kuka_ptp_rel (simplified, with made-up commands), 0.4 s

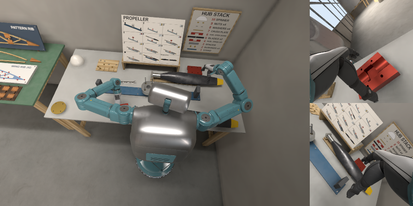R joints 92 66 -44 119 85 -97 34, 452 -293 355, 0 0 -100, 97 26 0, 96, tips 15 -12 123, 21 106 124, 4 106 125. L joints 76 79 -86 116 111 -100 -126, 267 366 79, -6 -2 -100, 96 28 -6, 96, tips 15 24 116, 21 -118 116, 4 -119 118. Torso joints 275. Base. Camera -271 63 1199, 47 0 -88, 8 -100 4

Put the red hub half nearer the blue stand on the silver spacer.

L: PTP_REL {A1 -3.81, A2 -2.42, A3 -1.72, A4 -3.56, A5 -3.22, A6 3.53, A7 -2.51}
